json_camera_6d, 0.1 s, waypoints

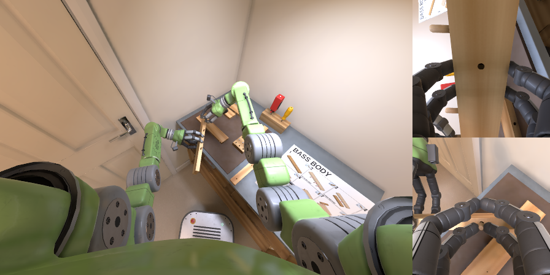R -9 -117 798, -66 37 66, 10 -82 56, 0, tips 19 -7 146, 18 6 146, -18 9 147, -18 -11 146. L -39 25 782, 94 25 21, -31 50 81, 56, tips 19 35 145, 18 -37 146, -18 -37 147, -18 36 146. Base. Camera 793, 0 -55 -84
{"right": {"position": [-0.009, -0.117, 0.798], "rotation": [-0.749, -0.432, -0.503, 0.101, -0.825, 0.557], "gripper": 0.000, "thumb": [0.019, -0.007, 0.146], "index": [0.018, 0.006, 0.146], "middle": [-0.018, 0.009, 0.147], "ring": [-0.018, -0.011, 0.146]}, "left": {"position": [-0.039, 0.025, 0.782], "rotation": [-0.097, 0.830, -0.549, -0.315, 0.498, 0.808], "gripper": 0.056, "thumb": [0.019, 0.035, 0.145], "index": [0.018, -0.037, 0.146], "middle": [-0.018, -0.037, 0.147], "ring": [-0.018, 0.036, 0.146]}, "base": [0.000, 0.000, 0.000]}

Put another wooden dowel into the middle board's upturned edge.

{"right": {"position": [-0.012, -0.114, 0.803], "rotation": [-0.749, -0.431, -0.503, 0.102, -0.825, 0.556], "gripper": 0.001, "thumb": [0.019, -0.005, 0.145], "index": [0.018, 0.002, 0.144], "middle": [-0.018, 0.004, 0.145], "ring": [-0.018, -0.005, 0.144]}, "left": {"position": [-0.039, 0.025, 0.782], "rotation": [-0.098, 0.832, -0.546, -0.315, 0.495, 0.810], "gripper": 0.041, "thumb": [0.019, 0.004, 0.134], "index": [0.019, 0.010, 0.128], "middle": [-0.017, 0.010, 0.129], "ring": [-0.017, -0.010, 0.125]}, "base": [0.000, 0.001, 0.001]}
